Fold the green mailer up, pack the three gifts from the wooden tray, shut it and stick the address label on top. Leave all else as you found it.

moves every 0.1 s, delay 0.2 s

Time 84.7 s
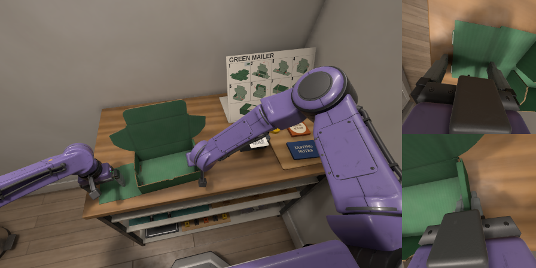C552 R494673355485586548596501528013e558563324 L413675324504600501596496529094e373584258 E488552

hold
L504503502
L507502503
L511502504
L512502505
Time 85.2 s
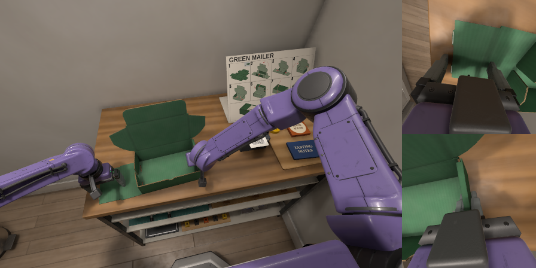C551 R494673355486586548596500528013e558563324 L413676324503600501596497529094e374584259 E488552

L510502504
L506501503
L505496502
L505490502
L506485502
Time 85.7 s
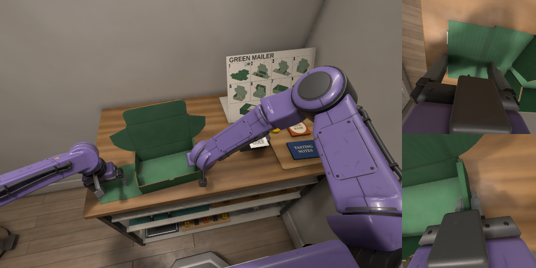C552 R495673355486586548596500528013e559563324 L416675325503600501596497529094e375584260 E488552

L507484502501500497500
R501505503 L509484503501500496500
L511484504502500494500
L515481505502500492500
L519478506503500489500e496498492
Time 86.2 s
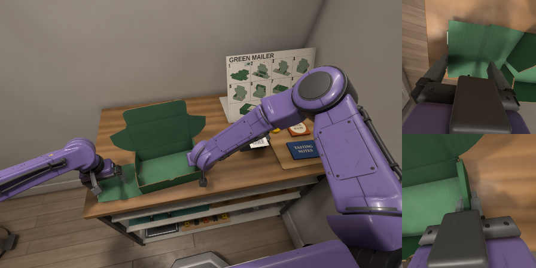C552 R495673355486586548596500528013e559563324 L417669325505600502596494528094e374582259 E488552

L525477508504500487500e497501493
L529479509504500486500
L523488507
L512495504
L504499502501500497500
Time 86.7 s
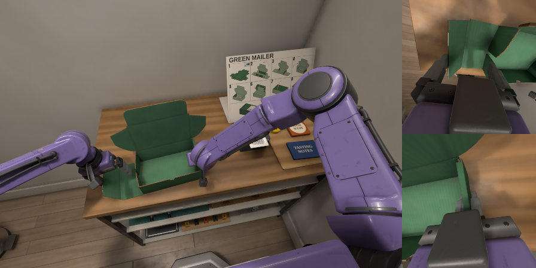C552 R495673355486586548596500528013e558563324 L425660327521598506594479528094e372581256 E488552

L500501501501500499462
L496507502500500502500
L493512502498499504500
L494511502498500504500
L495507501499500503466
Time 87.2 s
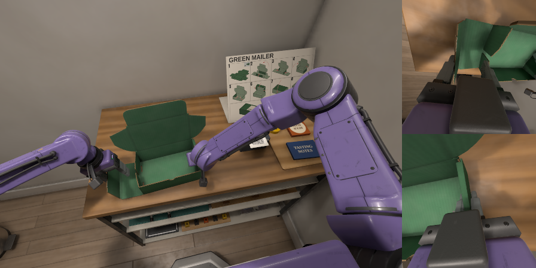C552 R495673355486587548596500528013e559563324 L425661328520598506594479528056e372581257 E488552

L490505499498500507500
L484506497497500512500
L486505498497500511500
L492503499
hold
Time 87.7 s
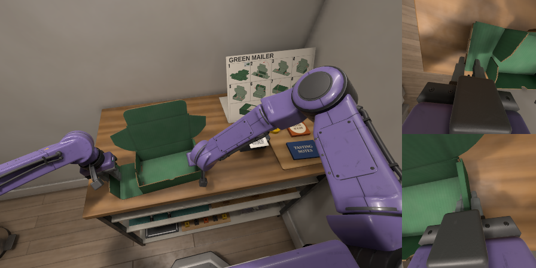C552 R495673355486587548596500528013e558563324 L420664327508600503596492528022e373580259 E488552

L499500501500500500478
hold
hold
hold
hold
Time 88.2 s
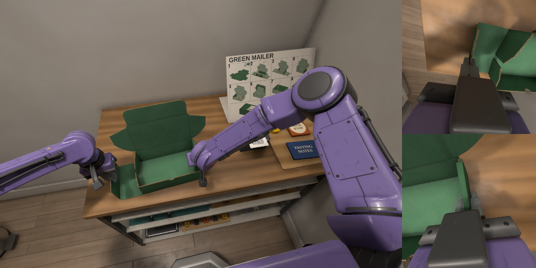C552 R494673355486587548596500528013e558563324 L420663327507600502596492528003e373580259 E488552

hold
L498499501
L501489502502499503500
L505477503505499505500
L511470505507499508500e500490501
L516470508507499509500
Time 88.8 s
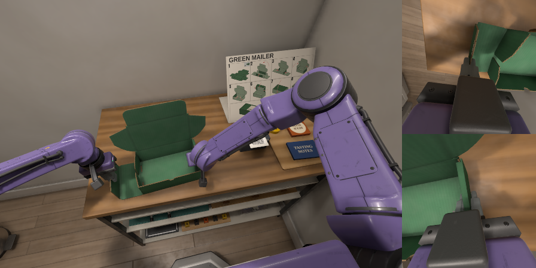C552 R495673355485586549596500528013e559563324 L421660327506600503596494528002e373578259 E488552

L522474511505499510500
L526477512502499511500
L530481512500499511500
L528484511500499508534
L510487507504500494500e497501496
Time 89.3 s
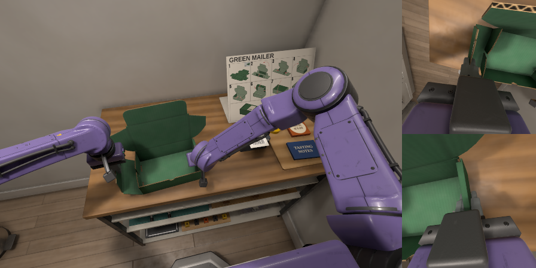C552 R495673355485586549596500528013e559563324 L430648330489599506595509529002e379572269 E488552

L487488502508502479500e470513456
L463487495510502470500
L450487491510503470484
L444494488508502477500
L445505487506502484485
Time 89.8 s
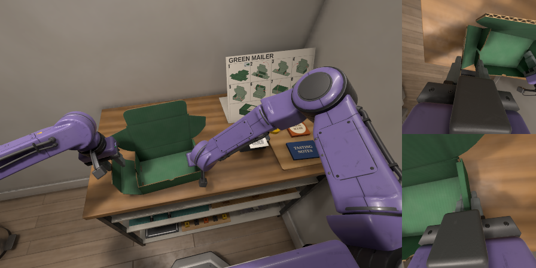C552 R495673355486587548596500529013e559563324 L424642329516598515595481526029e371575252 E488552

L455521488504501489500
L468534492502501492500
L484544496501501494500e500514494
L495545500e501513504
L501532501501500498500
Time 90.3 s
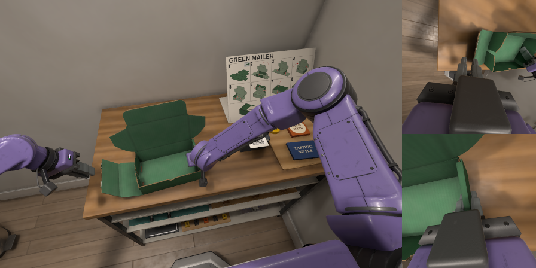C552 R495673355485587548596500529013e559563324 L406651324534592520589461523014e366579235 E488552

L501515501
L500504500500500500500
hold
hold
hold
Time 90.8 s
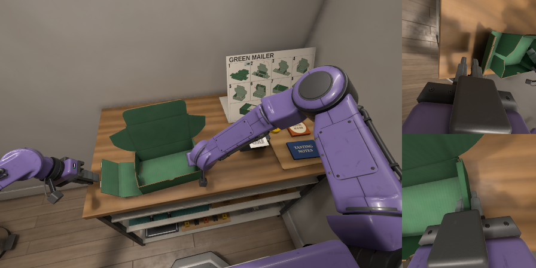C552 R495673355485586548596500529013e559563324 L405659324536591521589460522014e366581237 E488552

hold
L501500501
L501499501
L501499501
hold
hold
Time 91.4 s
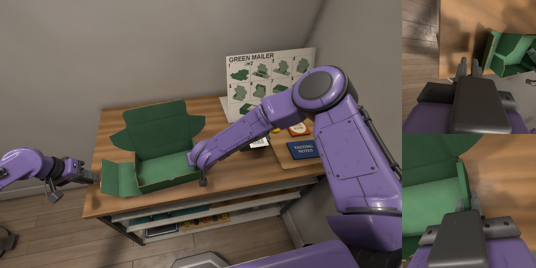C552 R495673355485587548596500529013e559563324 L406659324536591521589460522014e366580237 E488552

hold
L512513503500499500505
L523522506499499501510
L533516508499499501500
L533498510500499499507
L535482511502500494500
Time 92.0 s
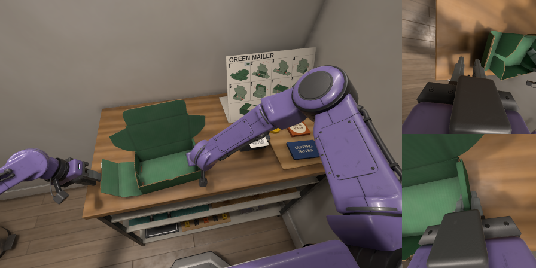C552 R495673355485587548596500529013e559563324 L411663325535591520589461523024e367582242 E488552

L537476512503501490509
L541480513504502486500e503505509
L544487515505502486505
L543495514503501489500
L539500512502500495500
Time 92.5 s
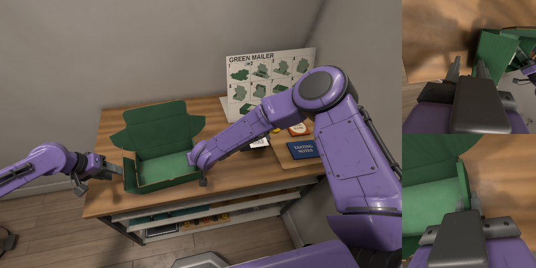C552 R495673355485586548596501529013e559563324 L427656330546586523584449521044e369583246 E488552

L533503510501499504500
L526506507501499511500
L518508506502497520500e512494528
L510512506503496526500e514493530
L503514507507494529500e516496530
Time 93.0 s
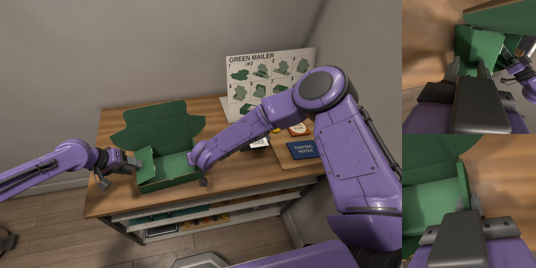C552 R495673355486587548596500529013e559563324 L443656335545585526584450519044e373582257 E488552

L499514508509494527500
L498510506508495519500
hold
L498502502501499503497
L498502502500500501496
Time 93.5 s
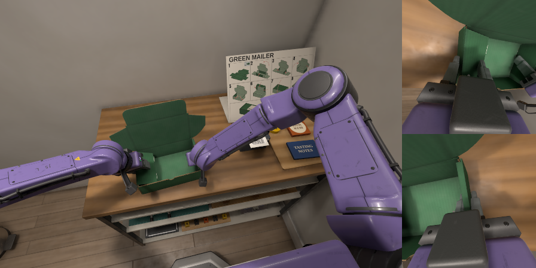C552 R494673355486587548596500528013e558563324 L444661337509592537595481523045e378581267 E488552

hold
L500502502500500500503
hold
hold
hold
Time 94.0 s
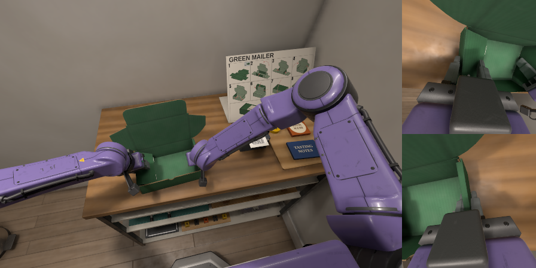C552 R495673355486587548596500528013e558563324 L444661337508592538596482523045e378581267 E488552

L498506503503498505494
L496511505507497511500
L495515506510496514500
L494516507510495513500
L493515505508495511500
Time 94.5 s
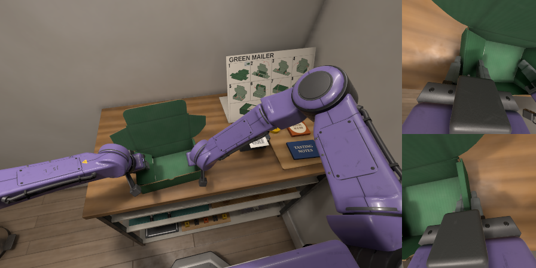C552 R495673355486587548596500528013e558563324 L443663338500591542596488525039e381582270 E488552

L492513503506496508493
L492512501503498506500
L491512500501499503491
hold
L495507501499499501476
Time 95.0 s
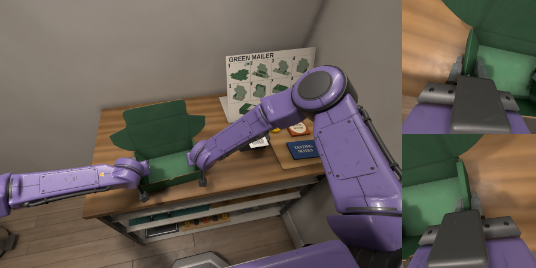C552 R494673355486587548596500528013e558563324 L440668339486585551596499529026e383585273 E488552

hold
hold
hold
hold
hold
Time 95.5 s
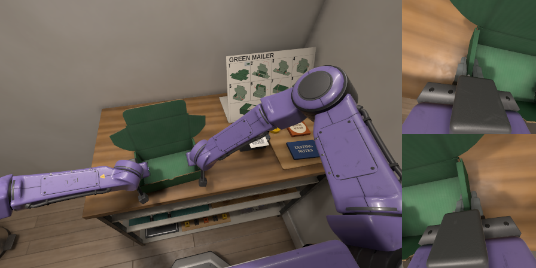C552 R495673355486587548596500528013e558563324 L439670339485585551596499530014e383586273 E488552

hold
hold
hold
L500502501
hold
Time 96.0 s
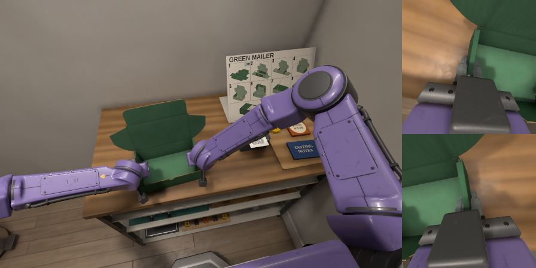C552 R495673355486587548596500528013e558563324 L439670339485585551596500529013e383586273 E488552

hold
hold
hold
hold
L500507501500499500506
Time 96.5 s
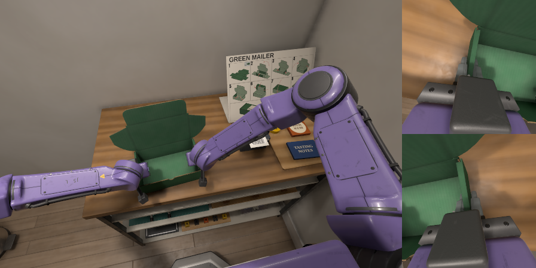C552 R495673355486587548596500528013e558563324 L439670339485585551596500529013e383586273 E488552

L500512501
L499516501
L499519501
L499520500499499500506
L498521500
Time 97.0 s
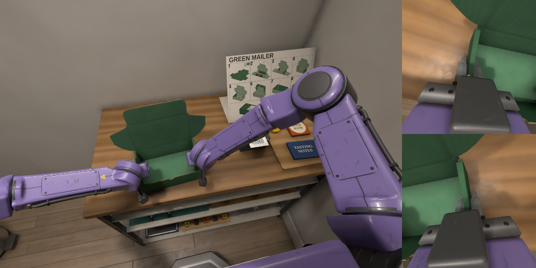C551 R494673355486587548596500528013e558563324 L439671340485584552596500529014e383586274 E488552

L498519501
hold
hold
hold
hold
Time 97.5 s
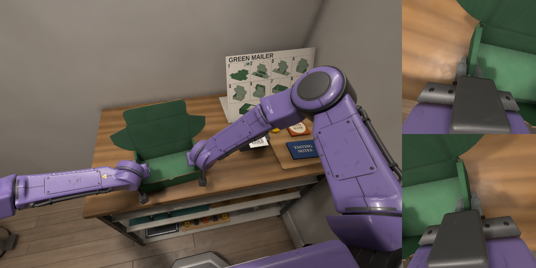C551 R494673356486587548596500528013e558563325 L439672339485586549596500529014e384586274 E488552

R499501505504500501520 L499507503502500501516e500508498
R498495504 L500497503502501501520e498502497
R501479495 L502480494e493494493
R505462483 L505463484
R509448472 L509451473502500500500
